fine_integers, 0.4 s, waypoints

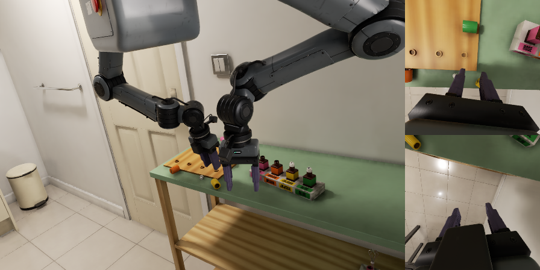R 151 -120 123, 0 0 -100, 71 -71 0, 60. L 209 144 66, 23 6 -97, 26 -97 0, 35. Base. Camera -231 -683 538, 42 83 -36, 86 -50 -14
15056,-11984,12297,-28991,-12014,20,6000,20872,14376,6599,-30637,-4000,-3691,3474,0,0,0

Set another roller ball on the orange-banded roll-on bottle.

15032,-12038,12294,-29001,-12017,18,6000,17557,17981,4763,-30728,-6485,-33,3474,-11,4,1
